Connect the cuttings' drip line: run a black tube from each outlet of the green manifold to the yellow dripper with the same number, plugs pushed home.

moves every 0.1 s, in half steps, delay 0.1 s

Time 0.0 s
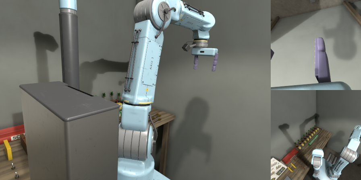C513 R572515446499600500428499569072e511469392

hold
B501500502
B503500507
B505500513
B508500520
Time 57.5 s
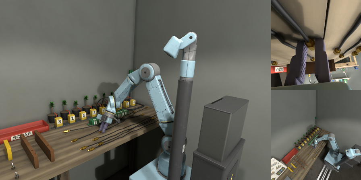C513 R453625484471587459581500442014e520525476

hold
hold
hold
R495480503504498499500
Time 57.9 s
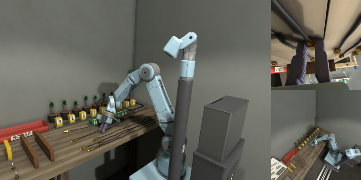C513 R453625484471587459581500442013e520525476

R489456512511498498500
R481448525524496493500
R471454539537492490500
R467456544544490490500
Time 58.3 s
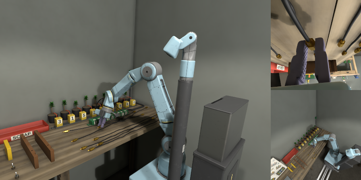C513 R448615489476594474584506446013e521523470

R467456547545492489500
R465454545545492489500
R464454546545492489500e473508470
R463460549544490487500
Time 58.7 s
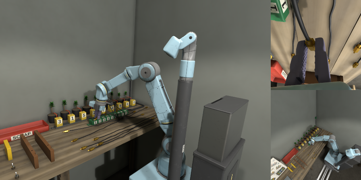C513 R441605499484599505588517455014e517524464

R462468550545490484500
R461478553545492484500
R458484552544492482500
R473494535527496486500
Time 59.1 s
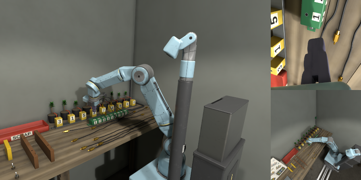C513 R432599510494593537592519467000e507528461

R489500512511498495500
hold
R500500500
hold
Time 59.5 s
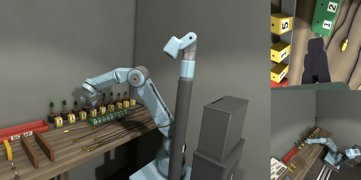C513 R430599512496591541593519469000e504530460

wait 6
R502500499498500501500
R505504494491502504500
R509510489481506508500
R514514481471508515500
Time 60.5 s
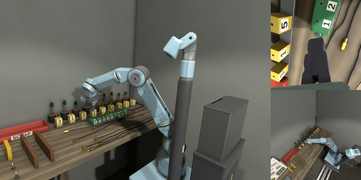C513 R431600511494593537592519467000e506529462

R518516476464510517510
R518516476461510517506
R516520477458510516509
R516522477458512516500
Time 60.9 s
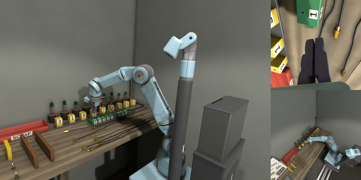C513 R435604506485598511587519455002e512526467

R514522481459512514512
R509526482457510512500
R509528484457510512508
R509526484459510511500
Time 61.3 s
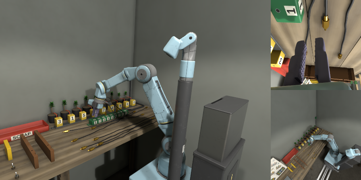C513 R437609502475595482581510443017e515527475

R510528486462510509500
R511534488473506506500
R512538489488504503500
R509526492
